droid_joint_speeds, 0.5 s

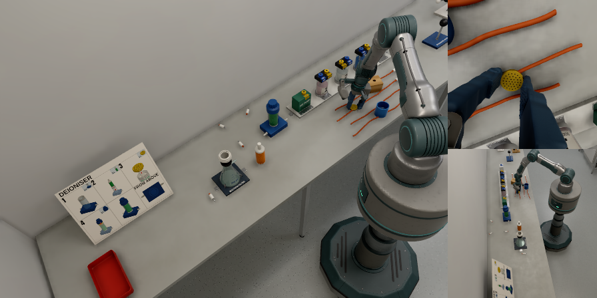R joints 77 67 89 19 25 -14, 194 -562 16, 14 2 -99, 98 16 14, 38. Torso joints 338. Base. Camera 389 756 1358, 25 -57 -79, -97 -21 -15

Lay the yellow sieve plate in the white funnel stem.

[-0.09, -0.14, 0.16, 0.02, -0.03, 0.08, 0.62, 0.000, 0.000, 0.000, 0.000]
